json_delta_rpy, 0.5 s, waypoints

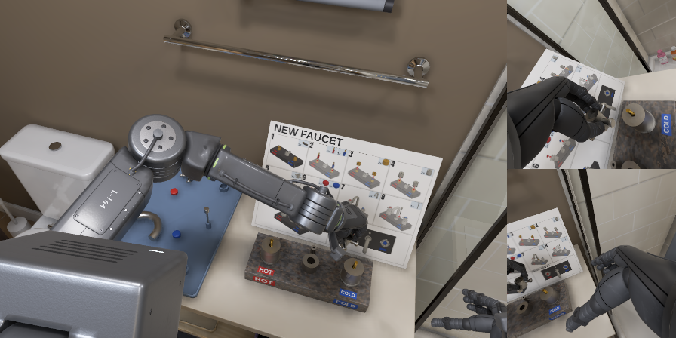R 487 -277 261, 16 74 -65, 92 -36 -18, 81, tips 13 -10 103, 18 89 104, 3 90 105, -11 90 102, -24 88 86. L 575 -60 181, 12 1 -99, -87 48 -10, 17, tips 13 -24 104, 20 -53 105, 5 -54 106, -9 -35 47, -18 -35 43. Base. Camera 69 -142 885, 58 38 -72, 56 -83 1

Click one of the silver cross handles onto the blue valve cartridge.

{"right": {"position": {"x": -0.1, "y": 0.1, "z": 0.1}}, "left": {"position": {"x": 0.6, "y": -38.9, "z": -30.2}, "rotation": {"roll": 0.1, "pitch": 0.1, "yaw": 1.0}, "grip": 0.02, "thumb": {"thumb_x": 0.9, "thumb_y": -15.2, "thumb_z": -4.8}, "index": {"index_x": -1.0, "index_y": 6.0, "index_z": -1.8}, "middle": {"middle_x": -0.8, "middle_y": 9.3, "middle_z": -4.4}, "ring": {"ring_x": -0.2, "ring_y": -0.2, "ring_z": -0.3}, "little": {"little_x": 0.3, "little_y": 0.0, "little_z": 0.1}}, "base": {"forward": -0.2, "left": 0.2, "turn_left": 0.0}}
